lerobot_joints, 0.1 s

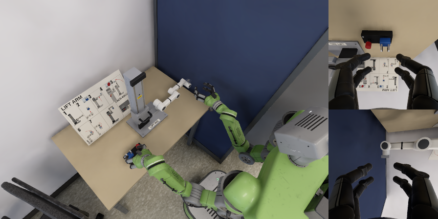R joints -11 -10 22 129 -4 -71 -56, 584 -192 962, 98 -17 -10, 17 98 0, 48, tips 18 -32 146, 18 32 147, -18 32 147, -18 -32 147. L joints 29 -16 69 93 144 137 25, 517 362 903, 65 6 -76, -10 100 0, 58, tips 18 37 146, 18 -37 147, -18 -37 147, -18 37 147. Torso joints 507. Base. Camera 165 486 1860, 41 -37 -83, -65 -76 2
{"right_j1.pos": -10.6, "right_j2.pos": -9.5, "right_j3.pos": 22.4, "right_j4.pos": 129.0, "right_j5.pos": -4.1, "right_j6.pos": -70.9, "right_j7.pos": -55.9, "right_grip.pos": 38, "right_thumb_x.pos": 18.4, "right_thumb_y.pos": -32.1, "right_thumb_z.pos": 146.2, "right_index_x.pos": 18.4, "right_index_y.pos": 31.6, "right_index_z.pos": 146.5, "right_middle_x.pos": -18.4, "right_middle_y.pos": 31.6, "right_middle_z.pos": 146.5, "right_ring_x.pos": -18.4, "right_ring_y.pos": -31.8, "right_ring_z.pos": 146.5, "left_j1.pos": 28.6, "left_j2.pos": -15.5, "left_j3.pos": 68.7, "left_j4.pos": 93.4, "left_j5.pos": 143.9, "left_j6.pos": 137.0, "left_j7.pos": 25.2, "left_grip.pos": 46, "left_thumb_x.pos": 18.4, "left_thumb_y.pos": 36.7, "left_thumb_z.pos": 146.5, "left_index_x.pos": 18.4, "left_index_y.pos": -37.0, "left_index_z.pos": 146.6, "left_middle_x.pos": -18.4, "left_middle_y.pos": -37.0, "left_middle_z.pos": 146.6, "left_ring_x.pos": -18.4, "left_ring_y.pos": 37.0, "left_ring_z.pos": 146.6, "t1.pos": 507.1, "forward.pos": 0.0, "left.pos": 0.0, "turn_left.pos": 0.0}

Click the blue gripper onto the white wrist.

{"right_j1.pos": -10.5, "right_j2.pos": -8.9, "right_j3.pos": 22.7, "right_j4.pos": 129.3, "right_j5.pos": -3.3, "right_j6.pos": -72.3, "right_j7.pos": -56.1, "right_grip.pos": 38, "right_thumb_x.pos": 18.4, "right_thumb_y.pos": -32.1, "right_thumb_z.pos": 146.2, "right_index_x.pos": 18.4, "right_index_y.pos": 31.6, "right_index_z.pos": 146.6, "right_middle_x.pos": -18.4, "right_middle_y.pos": 31.6, "right_middle_z.pos": 146.6, "right_ring_x.pos": -18.4, "right_ring_y.pos": -31.5, "right_ring_z.pos": 146.6, "left_j1.pos": 28.6, "left_j2.pos": -14.9, "left_j3.pos": 69.4, "left_j4.pos": 92.7, "left_j5.pos": 143.1, "left_j6.pos": 138.1, "left_j7.pos": 24.6, "left_grip.pos": 46, "left_thumb_x.pos": 18.4, "left_thumb_y.pos": 36.9, "left_thumb_z.pos": 146.5, "left_index_x.pos": 18.4, "left_index_y.pos": -37.3, "left_index_z.pos": 146.6, "left_middle_x.pos": -18.4, "left_middle_y.pos": -37.3, "left_middle_z.pos": 146.6, "left_ring_x.pos": -18.4, "left_ring_y.pos": 37.3, "left_ring_z.pos": 146.6, "t1.pos": 493.0, "forward.pos": 0.0, "left.pos": -0.2, "turn_left.pos": 0.0}
